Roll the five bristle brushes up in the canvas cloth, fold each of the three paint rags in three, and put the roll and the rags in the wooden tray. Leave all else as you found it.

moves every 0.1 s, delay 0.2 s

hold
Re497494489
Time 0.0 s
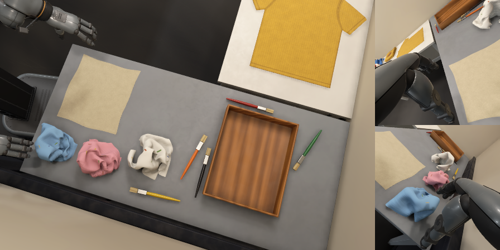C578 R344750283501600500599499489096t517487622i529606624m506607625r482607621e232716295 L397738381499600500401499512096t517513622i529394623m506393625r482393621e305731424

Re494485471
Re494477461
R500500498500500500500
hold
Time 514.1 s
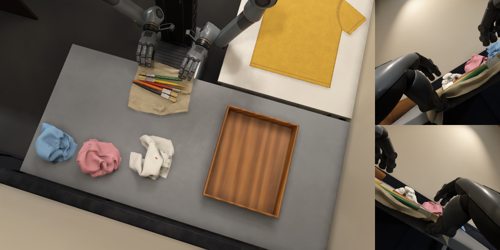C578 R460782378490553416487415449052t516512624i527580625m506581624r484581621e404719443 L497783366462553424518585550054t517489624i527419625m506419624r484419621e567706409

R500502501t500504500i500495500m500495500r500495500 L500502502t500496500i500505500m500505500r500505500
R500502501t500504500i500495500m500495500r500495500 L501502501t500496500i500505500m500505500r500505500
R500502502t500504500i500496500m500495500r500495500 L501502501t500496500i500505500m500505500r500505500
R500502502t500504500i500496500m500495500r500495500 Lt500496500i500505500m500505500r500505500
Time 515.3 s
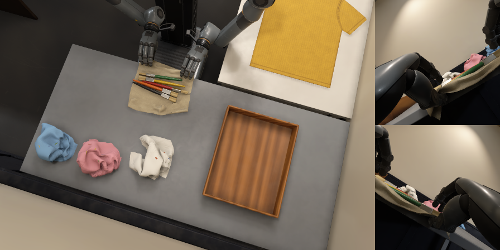C578 R460785380490553416487415449020t517527624i525564625m506562625r486564621e406719445 L498786368462553424518585550025t517479624i525437625m506437624r486438621e565707410

R500502502t500505500i500495500m500495500r500495500 L500502501i499506500m500505500r500505500
R500502501t500505500i500495500m500495500r500495500 L501502501i499506500m500505500r500505500
R501502501t500505500i500495500m500495500r500495500 L501502501i499506500m500505500r500506500
R501502501t500505500i500495500m500495500r500495500 L501502501i499506499m500505500r501506500
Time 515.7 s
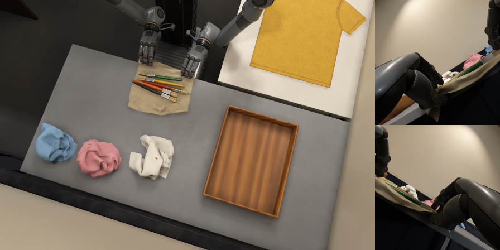C578 R460786380490553416487415448008t517533624i524558625m506556625r486559621e407720445 L498787368462553424518585550019t517480624i524444625m506444625r487444621e564708411

R500501501t500505500i499495500m500495500r500495500 L500502501i500505499m500505500r500505500
R500501501t500505500i499494499m500496500r500495500 L500501501t500494500i500502500m500501500
Rt500506500r500495500 L500500501t501484498i500505498m500502499
Rt500507499 Lt502476494i499510495m500505497
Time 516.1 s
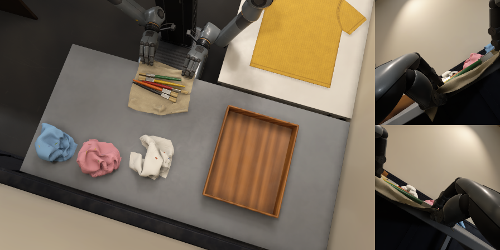C578 R461786381491553416487415448000t517537624i524553625m506550625r487553621e408720446 L498788369462553424518585550013t517480624i524451625m506450625r487451621e564708411

Rt501513496i499492497m500495497 Lt502474492i499512494m500507496
Rt503522492i499487495m500493496 Lt502477492m500507497
Rt504528488i499482493m500491495
L500501500t503477492
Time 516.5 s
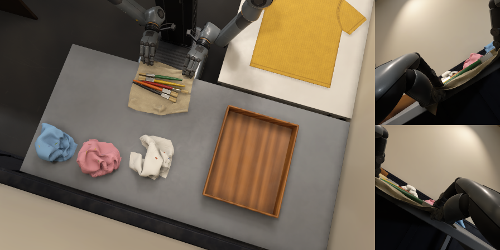C578 R461787381491553416487415448000t516538625i524552625m506550626r487548621e408720446 L498788369462553424518585550000t517469623i523455623m506453623r487452621e564708411

Lm500506498
hold
hold
R499498499501499500500 L500500499501500500500t503477492
R499497499503499499500 L500498499503500499500
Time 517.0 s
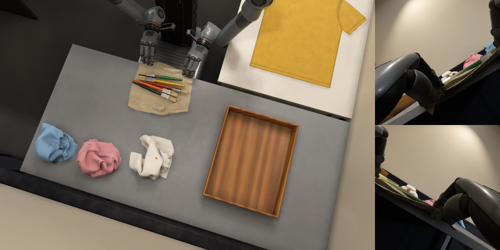C578 R461787381491553416487415449000t516539624i524551625m506549625r487548621e408720446 L498788369462553424518585550000t516469623i523455623m506454624r487452621e564708411

R499495498505500498500 L499496498506500498500
R499493497507500498500 L499493498507501498500
R499491496508499498500 L500492498507501498500
R499491495507499498500 L500491497507500498500e512486491
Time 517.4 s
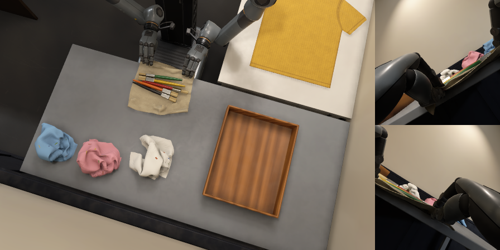C578 R460785380492558419486419444000t516539624i524551625m506549625r487548621e404719445 L498787368463558427519581555000t516469623i523455623m506455624r487452621e567706410

R498492494506500498500e486494493 L499491495507500498500
R498492493506500498500 L498492494506500498500
R498492493506500498500 L498492493506500498500
R498492493505500499500 L498491493505500498500
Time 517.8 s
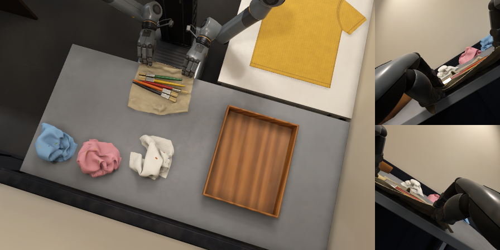C578 R460782378495566425484426435000t516540624i524551625m506549625r487548621e397717443 L498783367464567434522574563000t516469623i523455623m506455624r487452621e572700407

R498492493505500499500 L498492493505500498500
R498491493506500498500 L497492493505500499500
R498492493506500498500 L497492492505500499500
R497493493505500499500 L498492493505500498500
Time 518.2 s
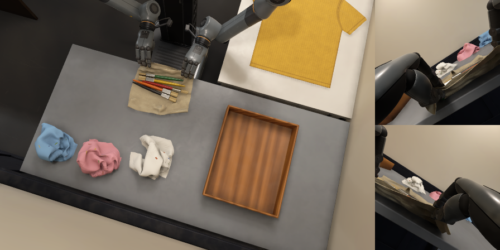C578 R459778375496573432483432429000t516540624i524551625m506549626r487548621e391714441 L497780364466573440524568569000t516469623i523455623m506455624r487452621e575695405

R498494494504500499500 L499494495504501498500
R499495496 L499496497503500499500
R500498499501500500500
L500499500
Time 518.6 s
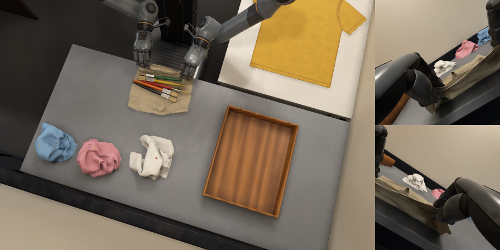C578 R458776373498578437482438424000t516540624i524551625m506549626r487548621e387712440 L496777362468577446526563574000t516469623i523455623m506455624r487452621e578691403

hold
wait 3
R499499498502500499500 L499499498502500499500
R499499496503500499500 L498499495503500499500
R498498493505500499500 L498498492505500498500
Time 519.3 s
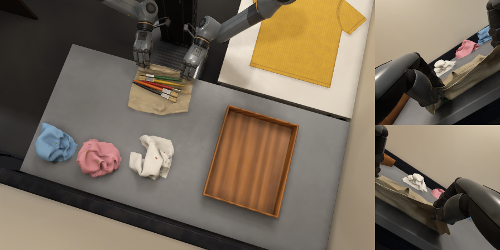C578 R458775373498578437482438424000t516540624i524551625m506549626r487548621e387712440 L496777361468578446526562574000t516469623i523455623m506455624r487452621e578691403

R497498491507500498500 L497497490507500498500
R497497490507500498500 L497497489507500498500
R497497491507500498500 L497498489507500497500
R496497490508501498500e494494494 L497498489507500497500
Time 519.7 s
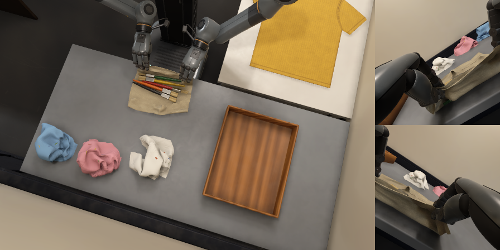C578 R458775370499583444481445419000t516540624i524551625m506549626r487548621e385710439 L495776359470582452527556578000t516469623i523455623m506455624r487452621e579688401

R497498490508500498500e494494493 L496497489508500497500
R497498490507500498500e495494494 L497497488508500497500
R497497490507500498500 L496497488507500498500
R497498491508500499500 L497498489507500497500
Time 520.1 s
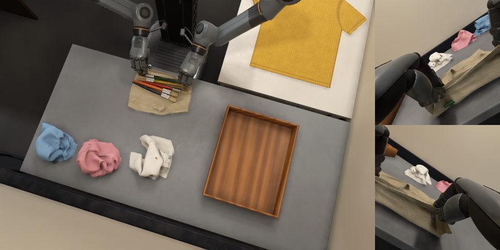C578 R456774367501588452479454414000t516540624i524551625m506549626r487548621e382708437 L494776355473588460529547583000t516469623i523455623m506455624r487452621e580685398

R497499491508500499500 L497499489507500497500
R497500490508500498500 L497500489507500497500
R497501490508500498500 L496501489508500497500
R496502490508500498500 L496501489508500497500
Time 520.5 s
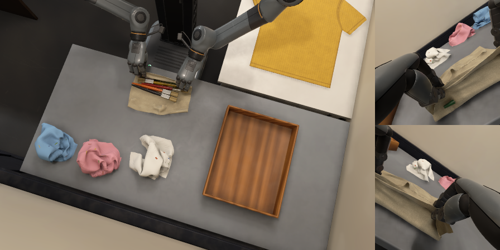C578 R455774362504593464478466409000t516540624i524551625m506549626r487548621e381706435 L493775349477593472531534589000t516469623i523455623m506455624r487452621e580683395

R496502490507501498500 L497502489507500498500
R497502489507501498500 L497502489507500498500
R497503490508500498500 L496502489508500497500
R497503490508500498500 L496502489508500497500
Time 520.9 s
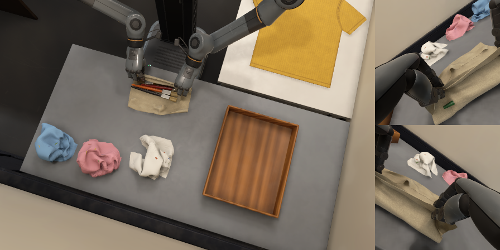C578 R454775358507597475477478405000t516540624i524551625m506549626r487548621e380704432 L491776345481597483532523592000t516469623i523455623m506455624r487452621e578681392

R496503490508500498500e499493489 L497502488508499497500
R497503490508500498500 L497503488508499497500
R497502490508500498500 L497502490507500497500
R498501493506500498500 L498501492505500498500
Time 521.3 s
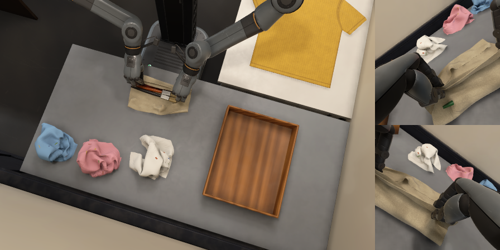C578 R453776354510599487477490403000t516540624i524551625m506549626r487548621e380702429 L490777340485599495533510594000t516469623i523455623m506455624r487452621e575679386

R499500495504500499500 L499501495504500498500e494494490
R499500498 L499500497e496495493
Le499497497
hold
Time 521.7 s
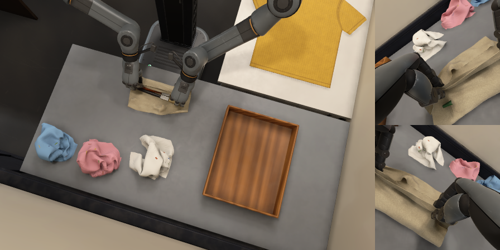C578 R452777351512599496477499403000t516540624i524552625m506549626r487548621e380700425 L489778337488599503533501594000t516469623i523455623m506455624r487452621e572677381

hold
R500500500
hold
R500501500501500500500 L500501500501500500500
R500502499503500499500 L500501500502500499500
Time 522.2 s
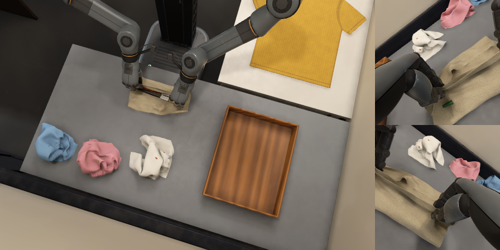C578 R452777351512599497477500403000t516540624i524552625m506549626r487548621e380700425 L489778336489599504533500594000t516469623i523455623m506455624r487452621e571677380

R499502498504500499500 L500502500504500498500
R499502497505500499500 L500503499506500498500
R499503497506500498500 L499502498506500498500
R499503497506500498500 L500502499506500498500
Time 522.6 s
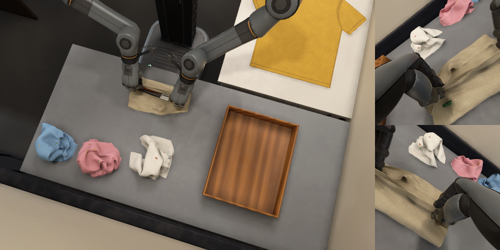C578 R452778351513599502477505403000t516540624i524552625m506549626r487548621e381700424 L489779337490599508533495594000t516469623i523455623m506455624r487452621e570676379

R499502498505500499500 L500502499504500498500
R500501499503500499500 L500501499503500499500
L500500500
hold
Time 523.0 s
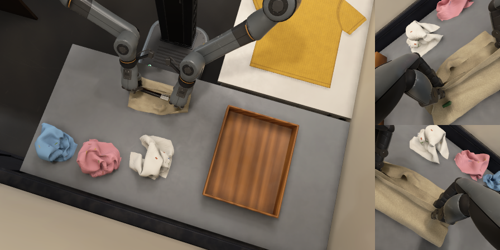C578 R452779350515598509477512403000t516540624i524552625m506549626r487548621e381699422 L489780336493599515533488594000t516469623i523455623m506455624r487452621e568674376

hold
hold
R499500500t503522490i499486494m500494496r500502500 Lt503479494i499507497m500502498r500498500
R499500499t502507496i500500499m500504498r499509501 L500500499t502490497i501492502m500491500r499492500
R499500498t501490499i501513500m500516500r498521502 L499500498499500500500t501503500i502482502m500482501r498482500
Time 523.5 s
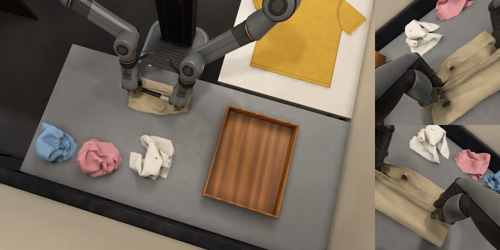C578 R452779350515598510477513404000t516540624i524552625m506549626r487548621e382699422 L489780336493598517533486593000t516469623i523455623m506455624r487452621e568674375

R499500497499500501500t501483500i502517500m500519500r499515500 L498500497t501509501i502477501m500478502r498478501
R499500496t500480501i502519500m500516500 L499500497499500500500t500512502i502480499m500483501r499486500
R500500497499500500500t500489500i501509499r499506499 L499500496499500501500i501489499
R500500497499500500500t500497500i500502499m500503500 L499500497499500501500t500503500m500497499
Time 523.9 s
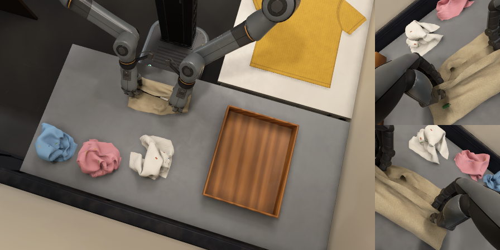C578 R451779349515598509477513404012t517534623i525562625m506563625r486564622e382699422 L488780336493598516533487594013t517469623i525441625m506438625r486436622e567674375

R499500497499500500500 L498500497
R499500497498500500500 L498500497499500500500
R499500497m500499500 L499500497498500500500
R499500497499500501500 L499500497
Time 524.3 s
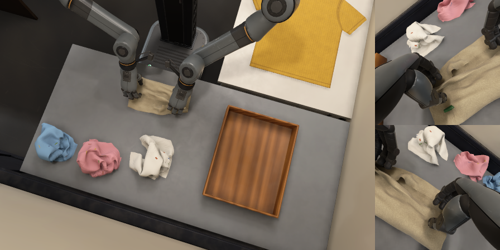C578 R451779347515599508477511403031t517523623i526570624m506571625r485570621e382699422 L488780334492599515533489594030t517476624i526430624m506430624r485430621e567675375

R499499497499500501500 L499499497499500501500
R499497497498500500500 L499498497498500501500
R499495496498500500500e498497498 L500496498498500501500
R499492497497500501500e497496498 L499493498497500501500
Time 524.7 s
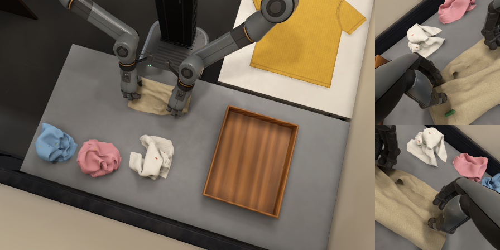C578 R451779346514599506477509403030t517523624i526570624m506570625r485570621e383699421 L487780332491599512533491594030t517477624i526430624m506430624r485430621e567675376

R499490497496500501500 L499491498496500501500
R499490497496500501500 L499490499497500501500
R499490497497500501500 L500490499497500501500
R499491498498500501500 L500492498497500501500
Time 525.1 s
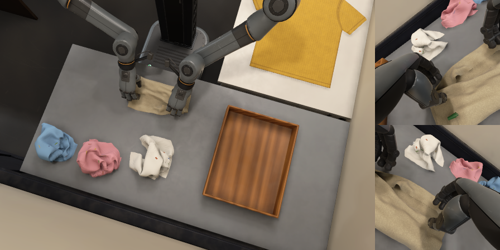C578 R450775344513599501477504403030t517523624i526570624m506570625r485570621e381698421 L487777331490599508533496594030t517477624i526430624m506430624r485430621e568675377

R499493498498500500500 L500495499498500501500
L500497500
hold
hold
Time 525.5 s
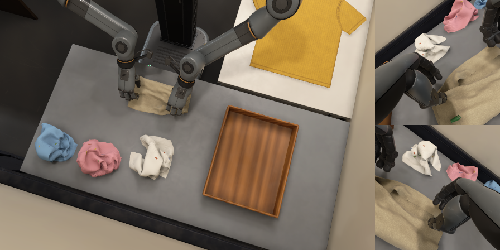C578 R450772343512599497477500403030t517523624i526570624m506570625r485570621e380697421 L487774331488599504533500594030t517477624i526430624m506430624r485430621e570674378

hold
R499501498t500494500i501506500m500506500r499506500 L497501499498501501500t500506500i501494500m500494500r499494500
R498502496499500500500t500489500i501511500m500512500r499511500 L494502499496501502500t500507500i501493500m500493500r499492500
R496502493499499499500t500484500i501516500m500516500r499513500 L492502499495502503500
R495503492499499499500i501511500r499511500 L491502498495503504500e498510504
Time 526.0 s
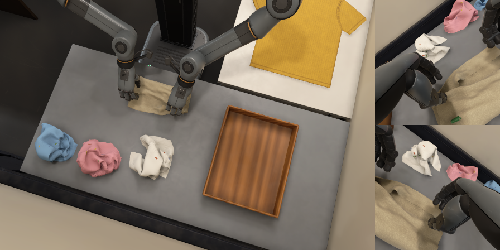C578 R450772343512599497477500403032t517522624i526571624m506571625r485572621e380697421 L486774330488599503534501594033t517478624i526428624m506428624r485429621e570675378

R495504492499499499500 L490503497495502505500e497511504
R496504492499499499500 L489503498494502505500t500501500
R495503491498499499500 L489503498494503504500
R495503491 L490503498494503504500
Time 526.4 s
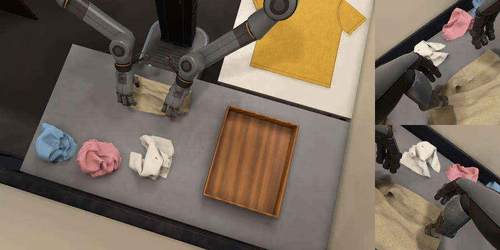C578 R448774339514599496478499402062t517507624i527586624m506586625r484586621e380697421 L482775329482598496536510593044t517483624i526423624m506423624r485422621e569679380

R495504492499499499500 L490502498494502505500
R496503492499499499500 L490503498494502505500
R496503493499500499500e500498497 L491504498495502504500
R497502495499500499500 L493505499497502503500
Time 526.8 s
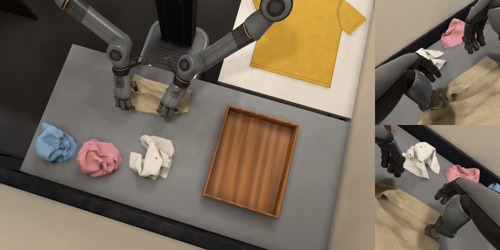C578 R446775336515599494479498402063t517507624i527586624m506587625r484587621e381697421 L478776328477597489538520590045t517484624i526423624m506423624r485422621e568686384

R498501497 L495506498498501501500
L498508498
L498507498
L499507498
